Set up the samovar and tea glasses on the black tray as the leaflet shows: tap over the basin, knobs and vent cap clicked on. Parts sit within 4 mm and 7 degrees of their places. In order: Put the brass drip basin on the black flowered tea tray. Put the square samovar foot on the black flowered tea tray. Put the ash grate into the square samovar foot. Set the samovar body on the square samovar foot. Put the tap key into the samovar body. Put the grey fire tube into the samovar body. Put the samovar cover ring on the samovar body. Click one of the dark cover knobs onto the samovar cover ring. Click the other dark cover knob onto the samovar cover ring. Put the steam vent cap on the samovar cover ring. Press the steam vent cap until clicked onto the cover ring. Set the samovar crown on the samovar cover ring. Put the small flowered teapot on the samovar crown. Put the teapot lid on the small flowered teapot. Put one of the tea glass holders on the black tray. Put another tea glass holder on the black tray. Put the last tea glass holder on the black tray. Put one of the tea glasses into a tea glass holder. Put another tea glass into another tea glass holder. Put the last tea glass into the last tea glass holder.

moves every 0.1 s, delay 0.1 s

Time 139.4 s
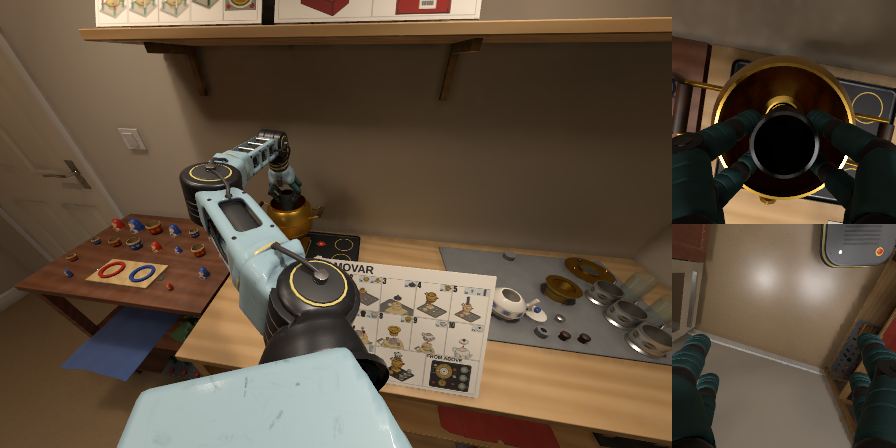C536 R595562124500600500479500598112t519434631i519566631m481566631r481434631e520516112 L456598428500595532600499502034t519525630i519475630m481475631r481525630e448546334 E578536

Li502521493m502521493r502478492
Li502521493m502521493r502478492
Li502521493m502521493r502478492
Li502520494m502520493r502479493
Lt499494499i501510498m501510498r501490498
Lt500501500i500499500m500499500r500501500
Lt500502500i500498500m500498500r500502500
Lt500504500i500496500m500496500r500504500
Lt500512500i500489500m500488500r500512500
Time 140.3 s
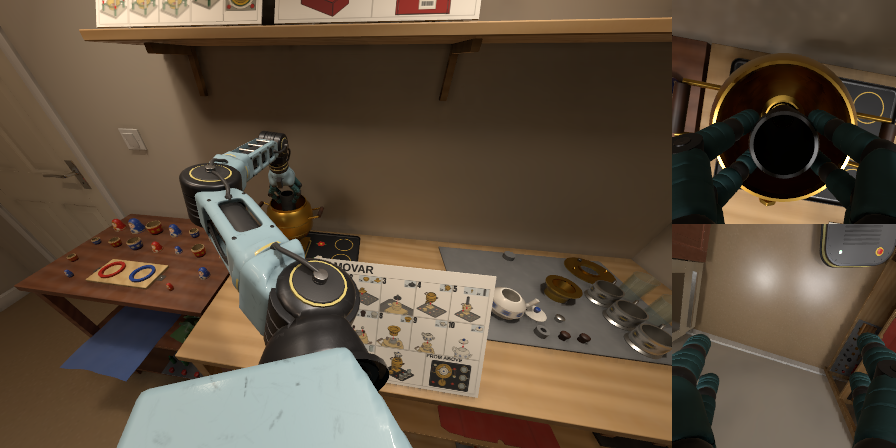C536 R595562124500600500479500598112t519434631i519566631m481566631r481434631e520516113 L456599428500595532600499502038t519527630i519472631m481473631r481527631e447546334 E578536

Lt500514500i500487500m500486500r500514500
Lt500509500i500490500m500490500r500510500
Li500496500m500496500r500504500
hold
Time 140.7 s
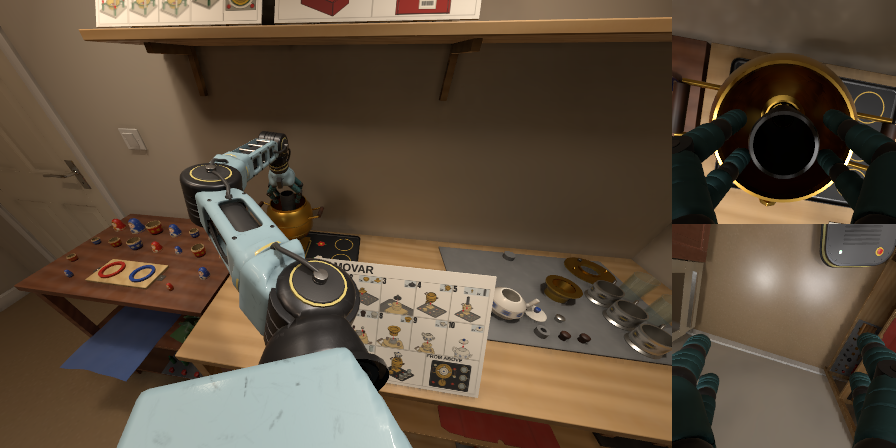C536 R595562124500600500479500598112t519434631i519566631m481566631r481434631e520516112 L456599428500595532600499502062t519539631i519462631m481462631r481538631e448546334 E578536

hold
L500494500
L500484499
L503476496
L509473491499499500500e498492497
